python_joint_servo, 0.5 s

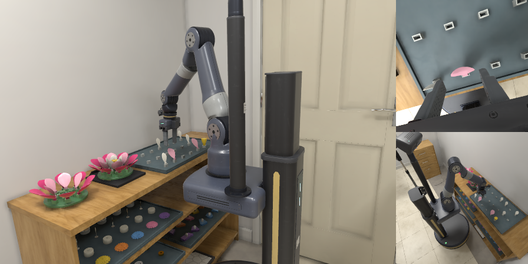R joints 18 25 104 2 47 -18, 423 -114 115, 6 0 -100, -3 -100 0, 56. Torso joints 478. Base. Camera -411 939 468, 52 -82 -22, -85 -53 -4
arm.servo_j([0.317, 0.437, 1.824, 0.026, 0.824, -0.306])
arm.gripper.move(0.056)
torso.move(0.478)
base.move(0.000, 0.000, 0.000)

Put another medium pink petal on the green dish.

arm.servo_j([0.315, 0.481, 1.830, 0.028, 0.781, -0.321])
